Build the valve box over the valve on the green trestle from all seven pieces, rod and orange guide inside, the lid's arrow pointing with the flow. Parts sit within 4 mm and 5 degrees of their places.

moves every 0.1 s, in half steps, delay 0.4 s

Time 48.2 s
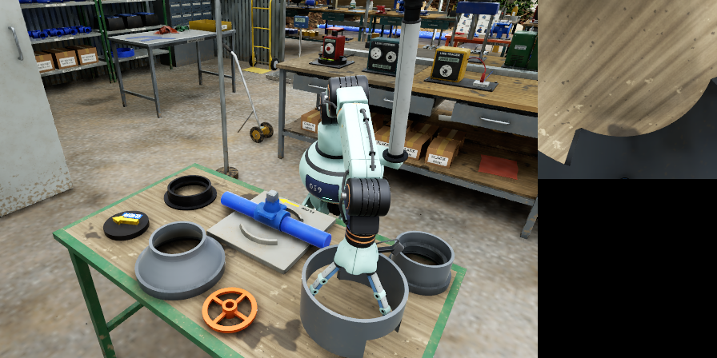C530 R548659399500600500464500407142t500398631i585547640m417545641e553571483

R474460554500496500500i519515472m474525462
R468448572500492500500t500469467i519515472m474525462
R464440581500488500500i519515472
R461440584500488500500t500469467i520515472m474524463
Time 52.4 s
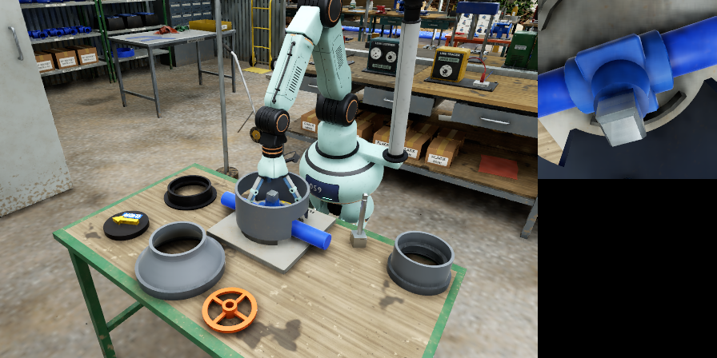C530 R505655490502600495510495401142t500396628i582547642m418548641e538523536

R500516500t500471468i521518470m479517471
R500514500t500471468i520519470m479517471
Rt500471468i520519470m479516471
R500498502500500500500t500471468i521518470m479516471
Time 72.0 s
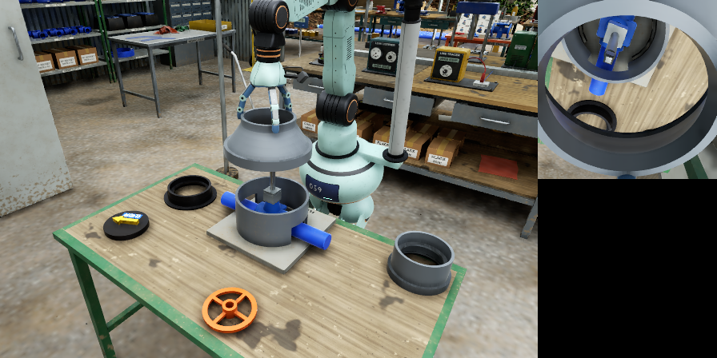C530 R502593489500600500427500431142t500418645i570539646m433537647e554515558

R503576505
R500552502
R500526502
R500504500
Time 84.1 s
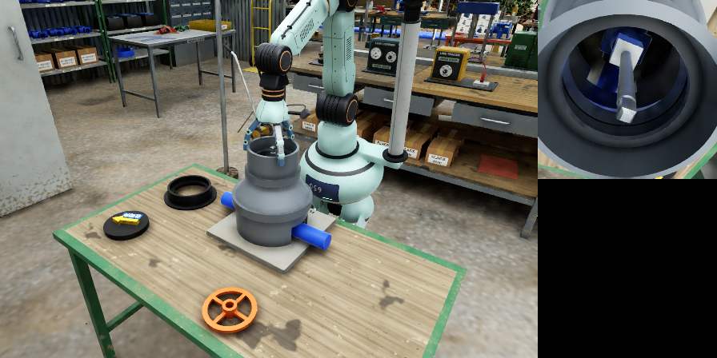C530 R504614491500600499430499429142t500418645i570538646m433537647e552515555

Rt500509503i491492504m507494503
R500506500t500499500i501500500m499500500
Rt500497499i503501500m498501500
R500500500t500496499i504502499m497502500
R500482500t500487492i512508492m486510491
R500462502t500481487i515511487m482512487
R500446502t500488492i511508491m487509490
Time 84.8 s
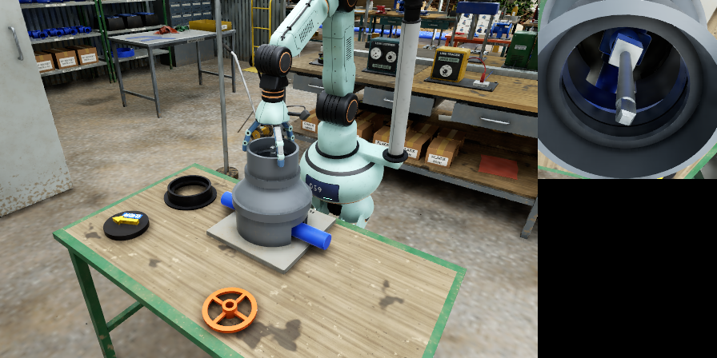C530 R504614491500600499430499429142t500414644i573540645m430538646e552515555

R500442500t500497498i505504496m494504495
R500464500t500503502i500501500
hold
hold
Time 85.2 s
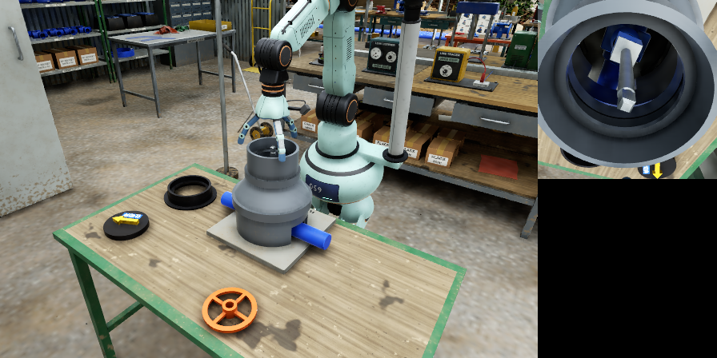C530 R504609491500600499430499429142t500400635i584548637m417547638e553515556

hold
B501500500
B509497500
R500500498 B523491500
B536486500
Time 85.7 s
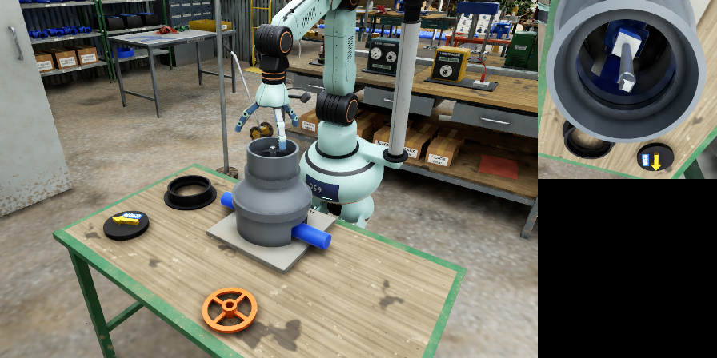C530 R504602491500600499430499429142t500401636i586550636m414549636e555514558

B542484500
B538485500
B524490500
hold
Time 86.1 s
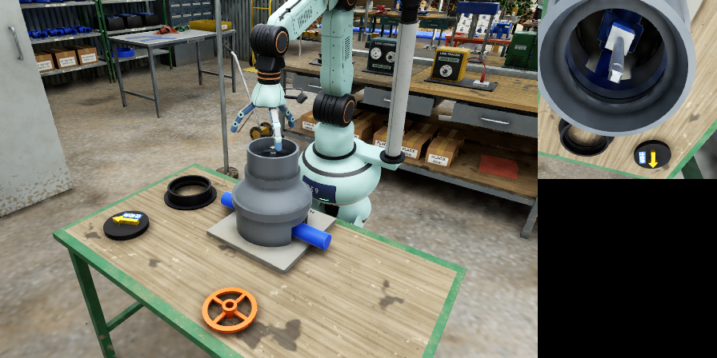C530 R499602488499600499430499429142t500401636i586550636m414549636e551514556

hold
hold
hold
hold
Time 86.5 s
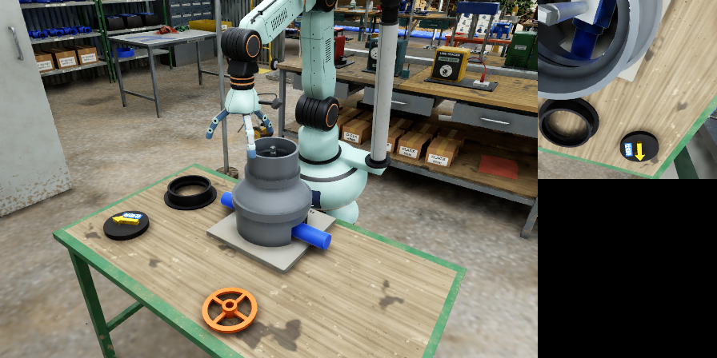C530 R485602479500600500430500429142t500401636i586550636m414549636e537514547

hold
hold
R499492469497502503500t500510507i491494507m509496507
R495486437493506506500t500513509i488493509m512494509
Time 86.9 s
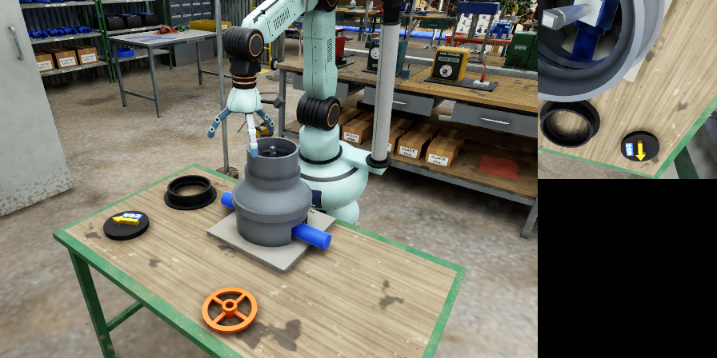C530 R486602480500600499430500429142t500401636i586550636m414549636e537514547

R494482417480510513500t500513509i488493509m512494509
R495482411466514521500t500511505i489494506m512493506
R499490410456516523500t500509503i489494504m511493504
R497508410454516521500t500508501i490494502m510494502
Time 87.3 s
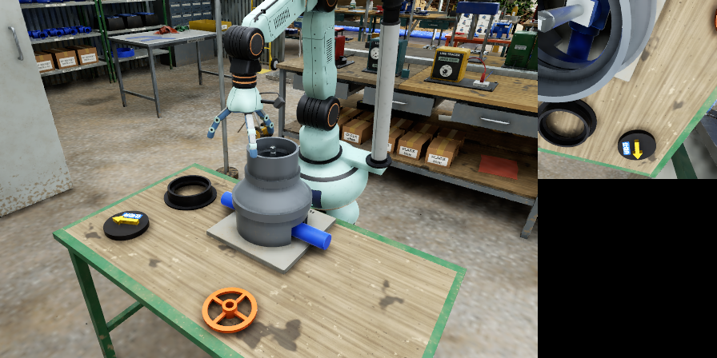C530 R486601476498600498429497430142t500405639i582548639m417548638e536515547

R495532411453516520500i489493501m512493501
R496552415458516512500t500504500i490494500m510494500
R498566422466516504500t500506500i491495500m509494500
R498576431475516498500t500510500i491495500m509495500
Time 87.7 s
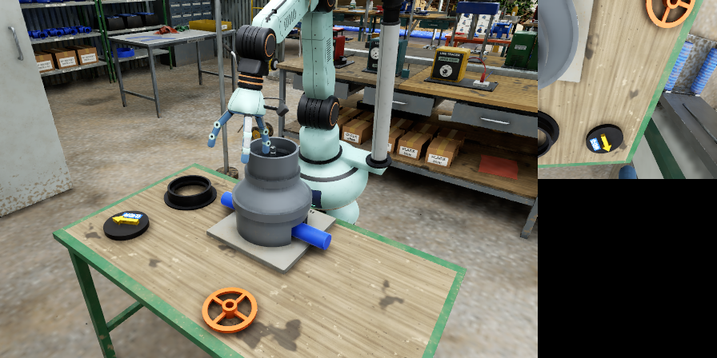C530 R484599456483595475424471442142t500420647i568540647m432539646e535515545

R498582439484514494500t500510500i491495500m510494500
R496588441489514488500t500509500i491495500m510495500
R495590446498514484500t500508500i491495500m510495500
R494592448507514480500t500508500i491494500m510494500
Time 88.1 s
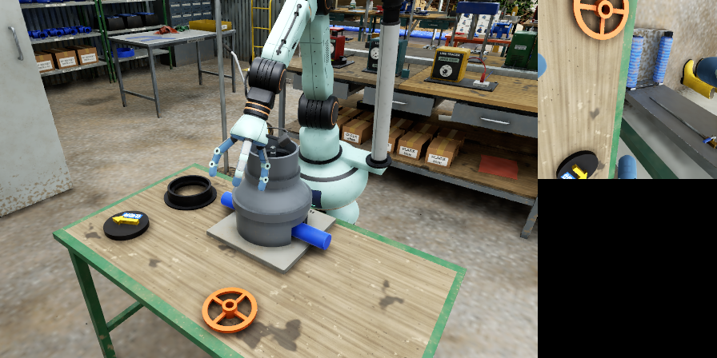C530 R483612436471583453420452464116t500429647i555532647m445531647e530517535

R494590450519516477500t500509500i490494500m510494500
R494592450530518472500t500509500i490494500m510494500
R494590450536516471500t500510500i489494500m510494500
R495586454539516472500t500509500i495497500m505497500
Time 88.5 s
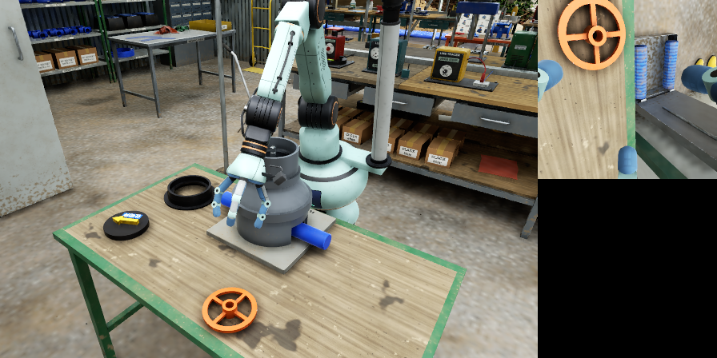C530 R482629425475585454413459473094t500439647i546526647m456526647e525523522

R496588458539516476500t500511500i495497500m505497500
R495588462535516481500t500512500i497498500
R496574474520510491500t500501499i497499499m502499499
R498558484509504496500t500507498i488493496m510494496
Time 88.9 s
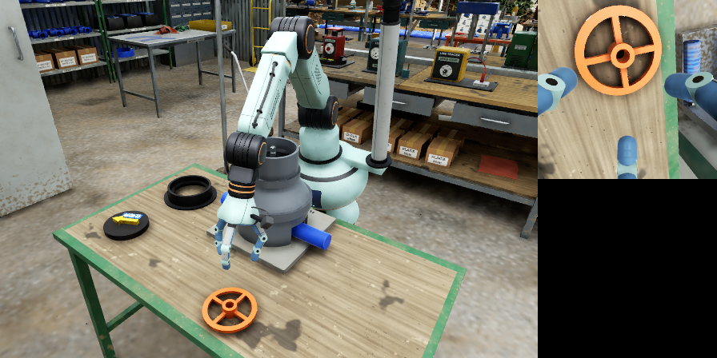C530 R481652414491598482403488480066t500452647i533519647m468519647e515545495

R500528492502502500500t500505500i499500500m500500499
Rt500508499i493496498m507496498
Rt500513497i488493495m512493496
Rt500500501i504502501m496502502
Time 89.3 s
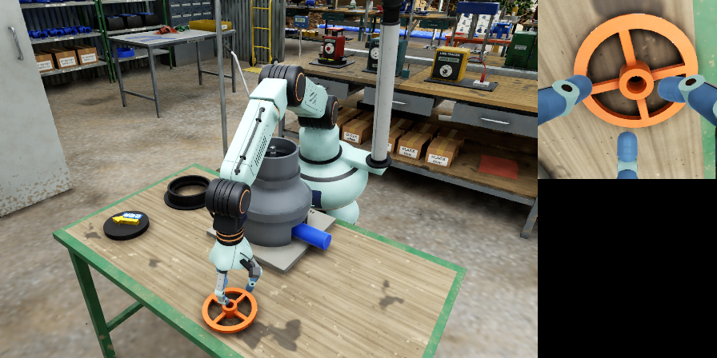C530 R481667408500600500401500486057t500460646i530517647m471517646e511564482

R500504500
R500524502t500494502
R500542502
R499548502
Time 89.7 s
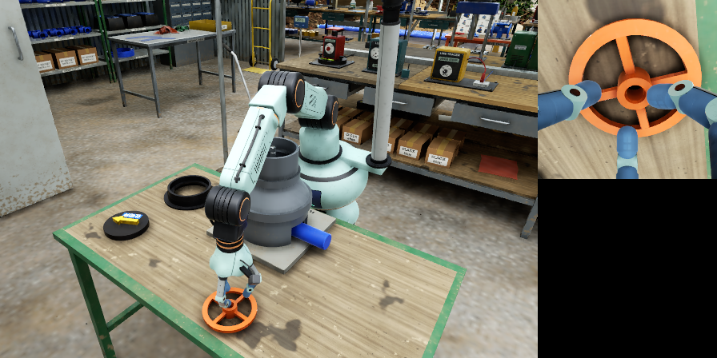C530 R481670408500600500401500487033t500471644i520511643m480511643e510568480

R500544500
R500526500
hold
hold
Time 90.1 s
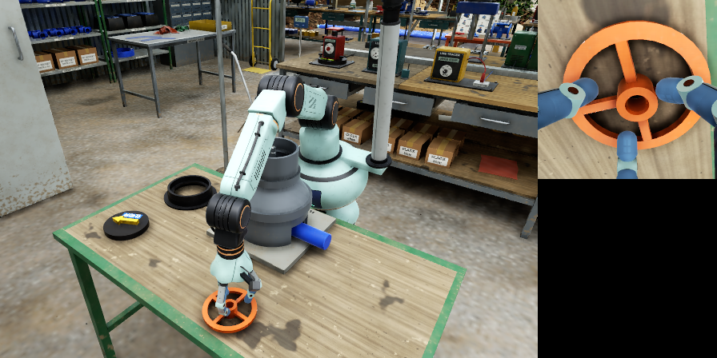C530 R481676408500600500401500487052t500466647i530517647m471517647e510570479

hold
Rt500506500i495497500m506497500
R500500500498500499500t500512500i490494500m511494500
Rt500512500i489494500m511494500
R500500500500500500500t500511500i490494500m510494500
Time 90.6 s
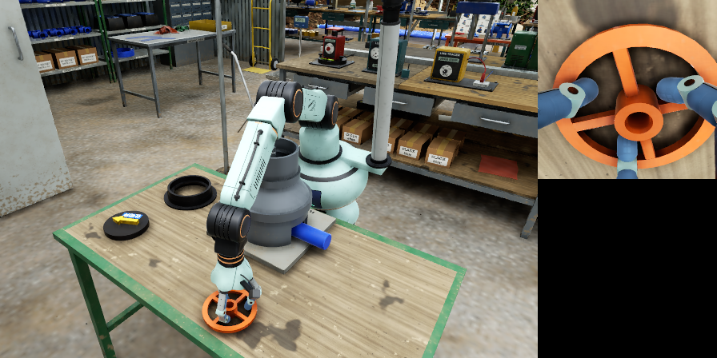C530 R481680408500600500401500487053t500466646i530517647m470517647e509574478

Rt500504498i492496496m509495496
R502500500t500511493i480490489m520490488
R500488500t500512492i477489486m523489485
R500472500t500515492i474488485m526489485
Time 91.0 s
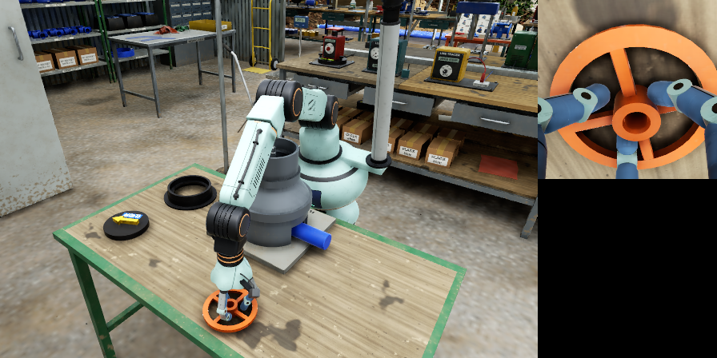C530 R481680408500600499401500487034t500477647i523513647m478512648e509573479

R500460502t500518490i469485480m530487480
R500456500t500519489i469485479m531486480
R500470500i468485479
R500488500t500518490
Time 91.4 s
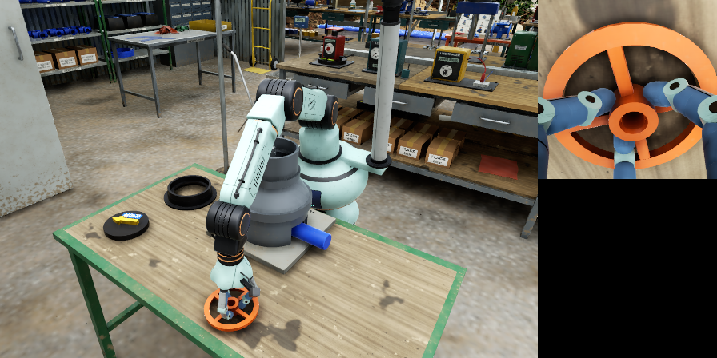C530 R481678408500600499401500487028t500481644i522510646m479509646e509573479

Rm531487480
hold
R500496500
R501470506
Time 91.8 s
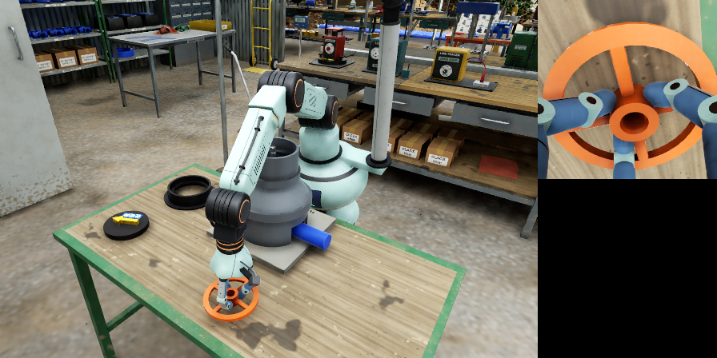C530 R481671408500600499401500487027t500482643i521510646m479508645e510568480

R503440514
R509418527500498500500i469483478m532488480
R511412536
R513408544500498502500
R514408548
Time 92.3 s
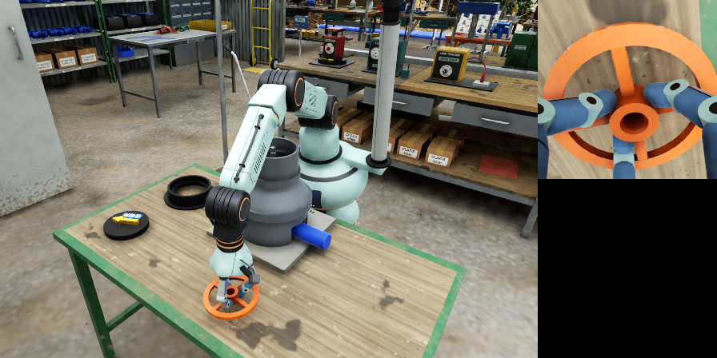C530 R481669409500600499401500487027t500482643i521511646m479508645e510566481

R516410550500498502500
R515412552
R515414554500498500500
R516414556500498500500t500518491m532489480
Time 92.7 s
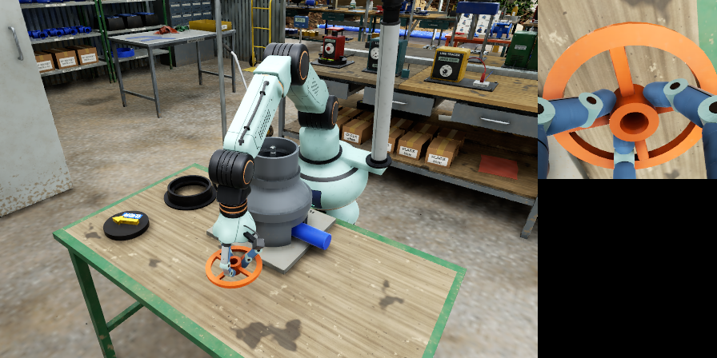C530 R484647417499600499401499485027t500482643i522510646m480508645e515546494

R516416558
R517418560500498502500
R520422565
R521430569
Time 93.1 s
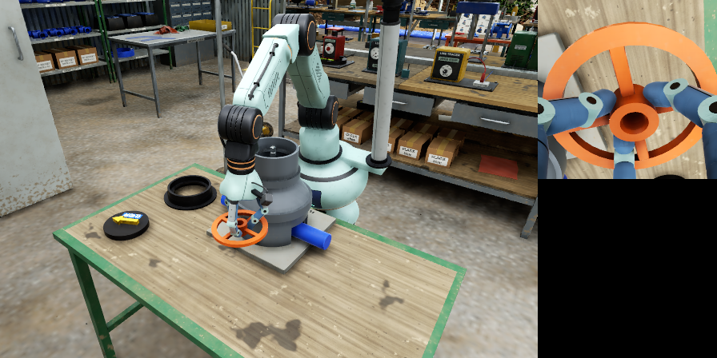C530 R487630427498600498401498484027t500482643i522510646m480508645e518535504

R522436575502498500500
R524444581500498502500
R525458587500498502500
R527472594
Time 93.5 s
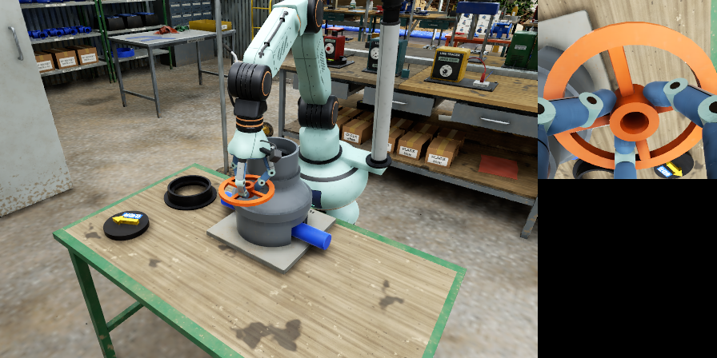C530 R491610443497600497402497483027t500482644i522510646m480509645e526522524

R527492594502498500500
R527508596
R527518596500498502500
R527520594
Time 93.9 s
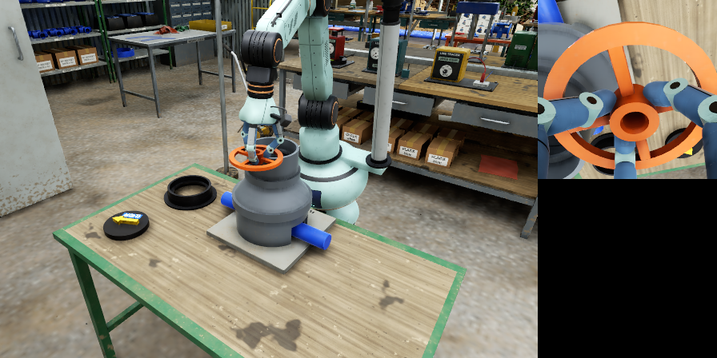C530 R496600458496600497402496481027t500482644i522510646m480509645e532516538

R523516577
R516512556
R509508529
hold
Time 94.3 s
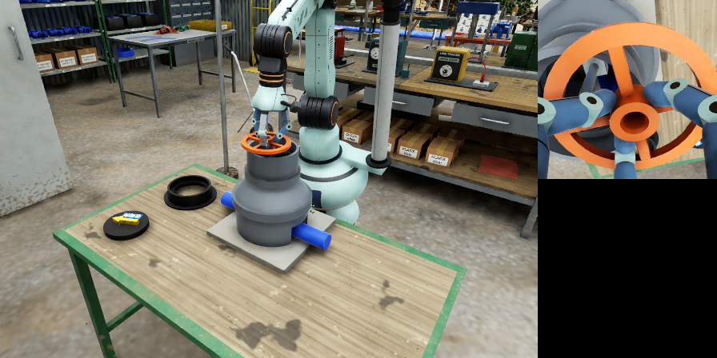C530 R502601479495600496402495480027t500482644i522510646m480509645e541513558

R500500500
Ri467484478m532489481
R500500500
R500504498501504498500
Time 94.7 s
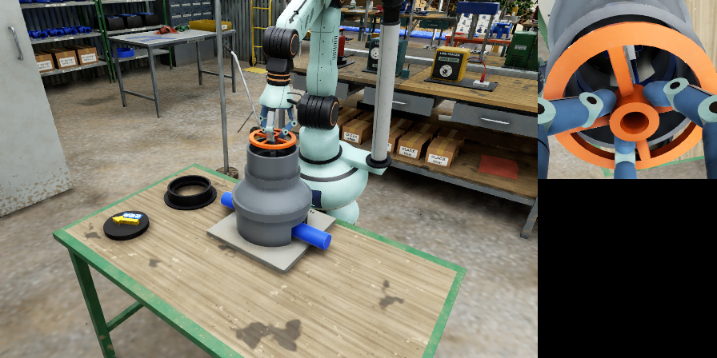C530 R506604492495600496402494479027t500482644i522510646m480509645e547514568

R500510498501506498500
R500514498500506498500
R502518500
R502522500500500500500
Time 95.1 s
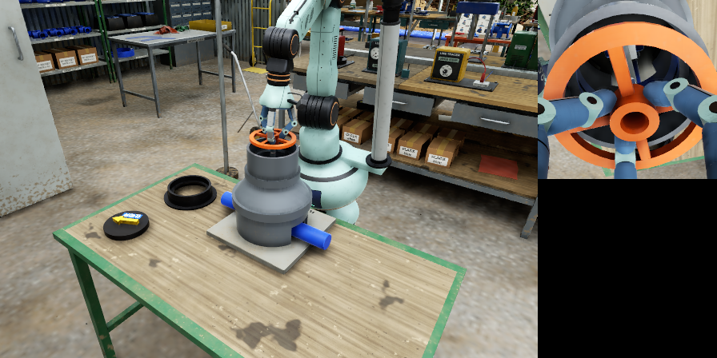C530 R506604492495600497402495480027t500482644i522510646m480509645e547514568

R500528500
R500534500
R500536500t500517491i467484477
R500532500
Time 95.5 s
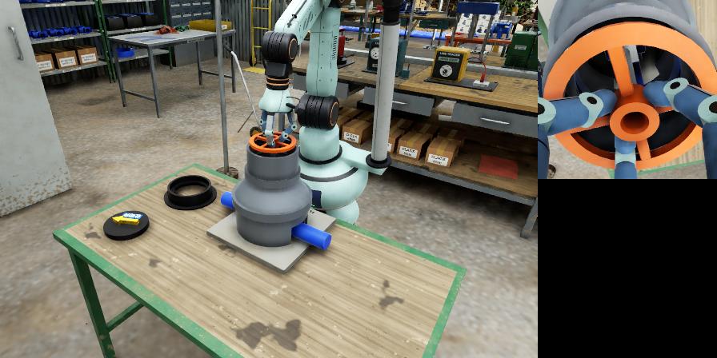C530 R506608492497600497401496483027t500482644i522510646m480509645e546514566

R500528500
R500518500
hold
hold
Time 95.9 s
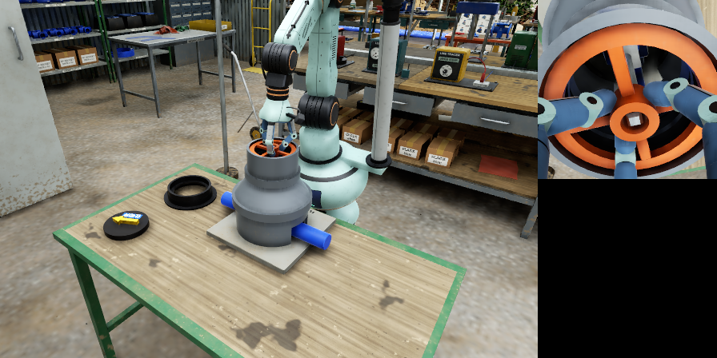C530 R506614492497600497402496483027t500482644i522510646m480509645e544514563

hold
R500504500t500513494i473488484m524490487
Rt500504498i490495496m509497497
Rt500499500i501500500m499500500
